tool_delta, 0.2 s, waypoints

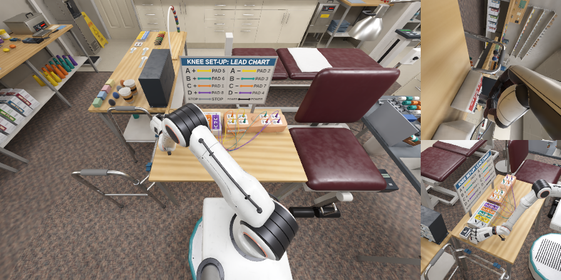R -299 775 709, 23 39 89, -96 -6 27, 0, tips 25 54 155, 26 78 157, 9 61 105, -14 57 94, -30 56 84. Base. Head 0 54. Camera 858, 0 81 58, 100 0 0

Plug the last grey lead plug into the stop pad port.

R503499499t500504500i501496500m500500500l500500500 B500500500 E497498
